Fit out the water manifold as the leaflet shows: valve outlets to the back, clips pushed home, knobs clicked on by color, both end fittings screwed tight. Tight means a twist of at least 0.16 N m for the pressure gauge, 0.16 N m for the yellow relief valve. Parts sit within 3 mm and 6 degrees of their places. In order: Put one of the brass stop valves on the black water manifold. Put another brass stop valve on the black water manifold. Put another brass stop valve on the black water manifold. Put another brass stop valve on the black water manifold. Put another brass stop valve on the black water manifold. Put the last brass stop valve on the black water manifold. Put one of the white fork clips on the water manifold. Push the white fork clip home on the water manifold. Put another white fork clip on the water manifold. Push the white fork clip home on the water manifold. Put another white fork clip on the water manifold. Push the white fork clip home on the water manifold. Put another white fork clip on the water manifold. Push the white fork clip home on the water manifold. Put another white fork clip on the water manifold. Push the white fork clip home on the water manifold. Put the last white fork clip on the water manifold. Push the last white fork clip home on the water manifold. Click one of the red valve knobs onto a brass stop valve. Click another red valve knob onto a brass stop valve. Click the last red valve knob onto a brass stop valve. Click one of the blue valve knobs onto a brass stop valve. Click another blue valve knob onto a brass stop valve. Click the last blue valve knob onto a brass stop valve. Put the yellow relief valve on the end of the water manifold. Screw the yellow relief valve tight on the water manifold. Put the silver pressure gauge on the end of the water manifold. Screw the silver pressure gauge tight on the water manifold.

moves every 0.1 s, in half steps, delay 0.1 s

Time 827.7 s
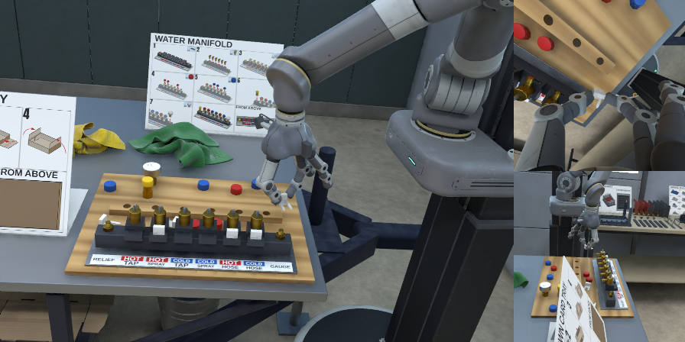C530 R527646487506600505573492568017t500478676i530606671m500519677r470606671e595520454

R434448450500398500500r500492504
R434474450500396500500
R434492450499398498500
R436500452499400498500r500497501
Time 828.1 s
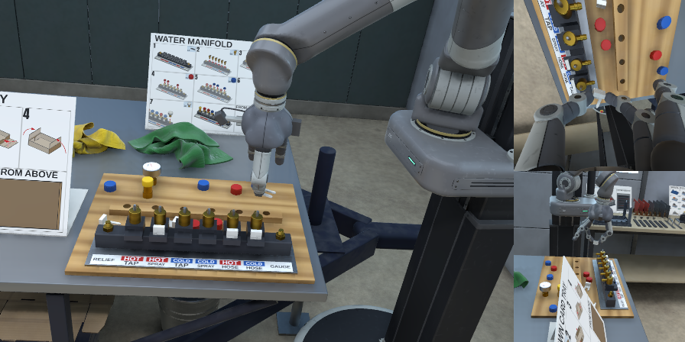C530 R512636476501600508503492600017t500478676i530599675m500519677r470597675e594512464

R436500452498400501500e460504514
R437500450497398502500e461506516
R439500452497398500500
R437500453498400501500
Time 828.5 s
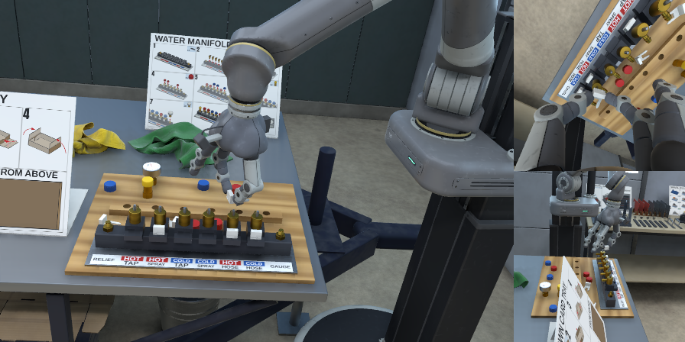C530 R498636465496600506432493573017t500478676i530599675m500519677r470595676e585513468

R436502452498400501500
R437514450497400500500
R440532453497404500500
R447560463498420501500
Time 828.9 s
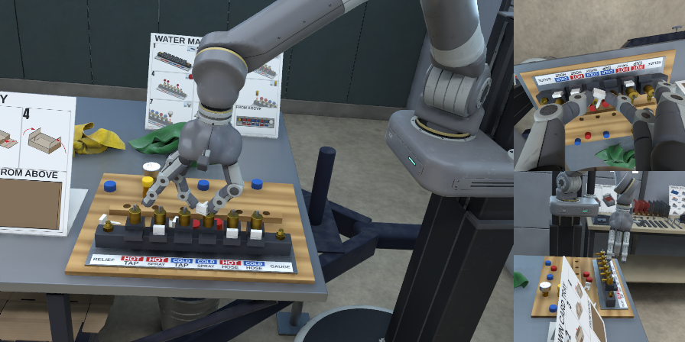C530 R484638454494600502400494504017t500478676i530599675m500519677r470595676e573517472

R462578472497440502500
R482570484497468502500
R493546495498488501500
R500522500498498501500
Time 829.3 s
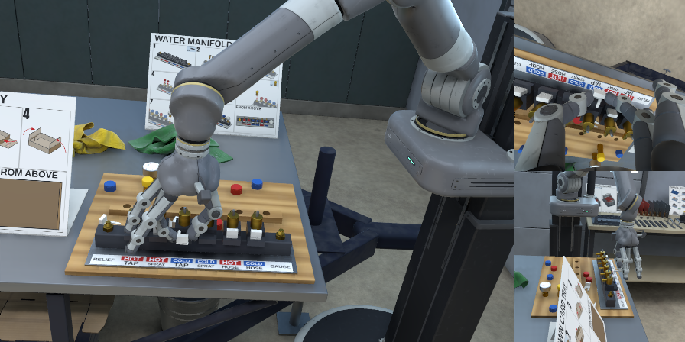C530 R477653449494600499406494467017t500478676i530599675m500519677r470595676e560526472

hold
hold
hold
R502502503
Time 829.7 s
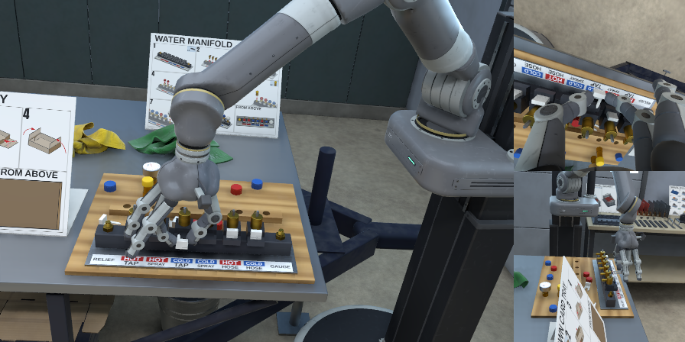C530 R477654449493600498406493467017t500478676i530599675m500519677r470595676e559528472

R501504507
R499504511500498500500
R499502511
R500502510497498500500
